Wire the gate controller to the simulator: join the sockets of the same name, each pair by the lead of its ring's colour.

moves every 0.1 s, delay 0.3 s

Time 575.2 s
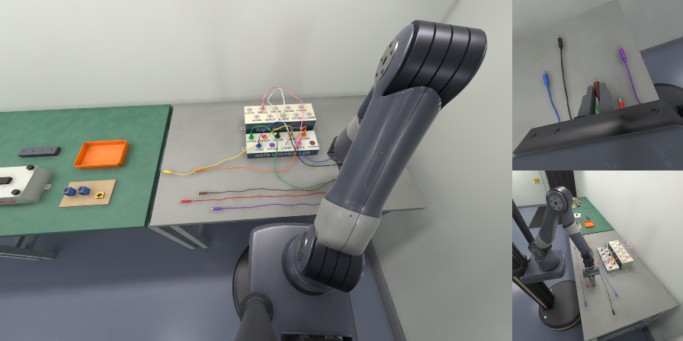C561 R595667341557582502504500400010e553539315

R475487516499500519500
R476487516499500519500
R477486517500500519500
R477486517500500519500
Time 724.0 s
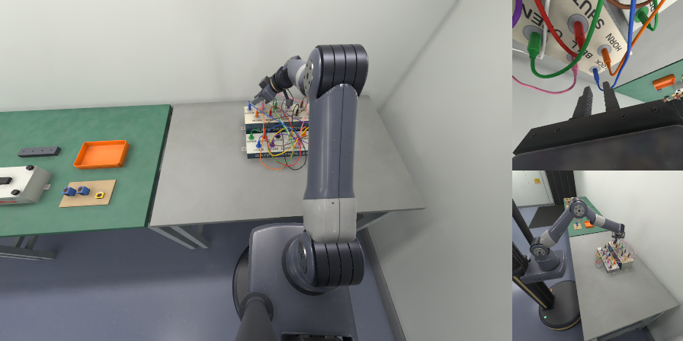C561 R497643420442578524463500407022e533553333

R550498472495500490500
R549498472495500489500
R549497472496500489507
R549497471496500489500
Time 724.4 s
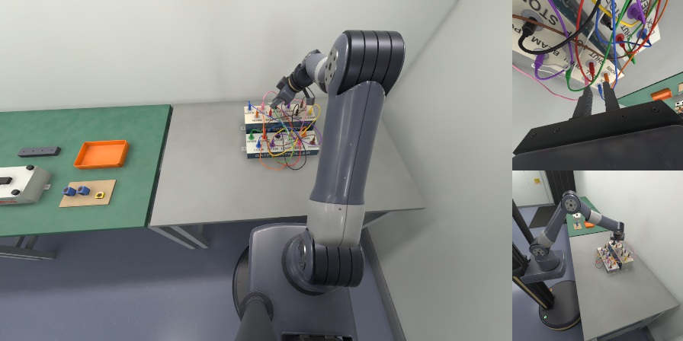C561 R518642408454587519462500407022e540545325

R548497472495500489508
R547497474495500490500
R541498478496500491503
R531498483497500493500
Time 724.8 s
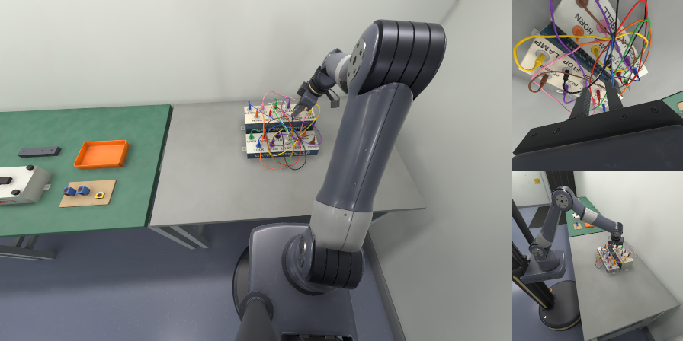C561 R537640398467593514462500407034e544541320

R520499488498500495500
R513499492499500497500
R507499495
R504499497500500499500
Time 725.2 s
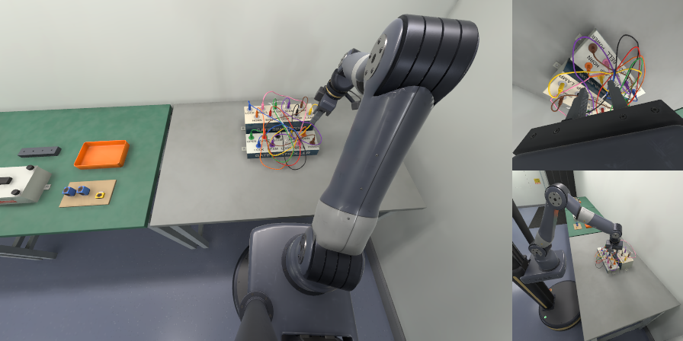C561 R553640389478597509462500407039e548537315

hold
hold
hold
hold
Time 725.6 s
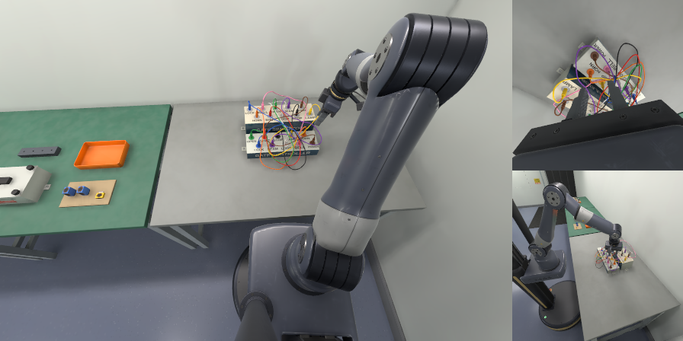C561 R556639388480598508462500407039e548537313

hold
hold
R500500500
hold
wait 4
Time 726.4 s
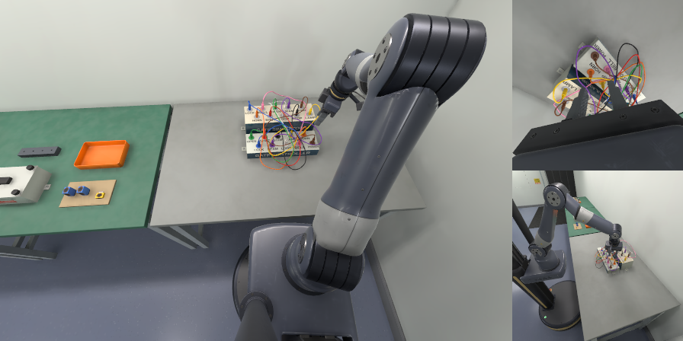C561 R556640388480598508462500407039e548537313

hold
hold
hold
hold
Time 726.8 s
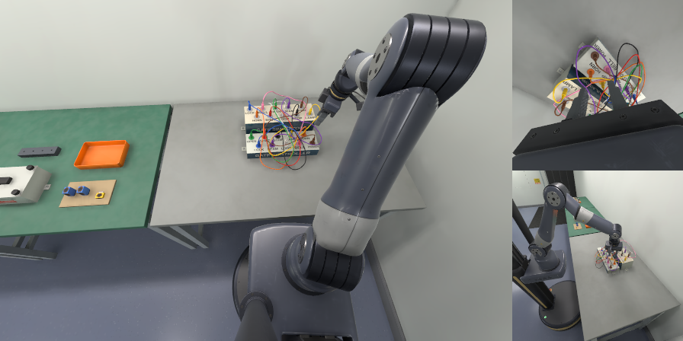C561 R556640388480598508462500407039e548537313

hold
hold
hold
hold
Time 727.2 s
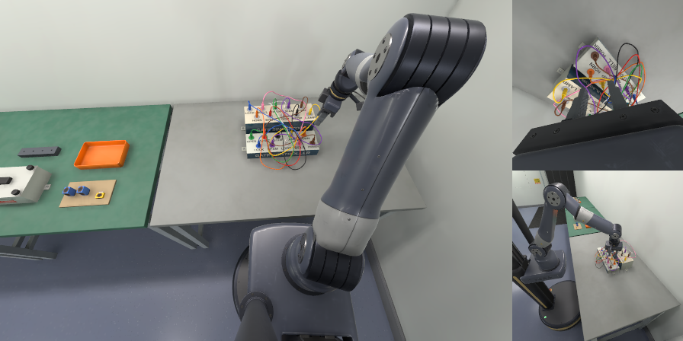C561 R556640388480598508462500407039e548537313

done
